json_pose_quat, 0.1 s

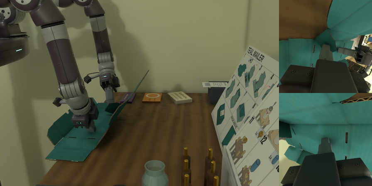R 451 -37 815, 1 51 -86, -1 -86 -51, 0. L 487 111 851, 23 -65 -73, -3 -75 66, 0. Base. Camera 768 -846 1225, -16 94 -31, 99 15 -4
{"right": {"position": [0.451, -0.037, 0.815], "rotation": [0.265, -0.964, 0.004, -0.003], "gripper": 0.000}, "left": {"position": [0.487, 0.111, 0.851], "rotation": [0.352, 0.929, 0.024, 0.113], "gripper": 0.000}, "base": [0.000, 0.000, 0.000]}

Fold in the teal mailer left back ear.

{"right": {"position": [0.450, -0.036, 0.803], "rotation": [0.258, -0.966, 0.004, -0.002]}, "left": {"position": [0.474, 0.161, 0.851], "rotation": [0.335, 0.933, 0.026, 0.128]}}
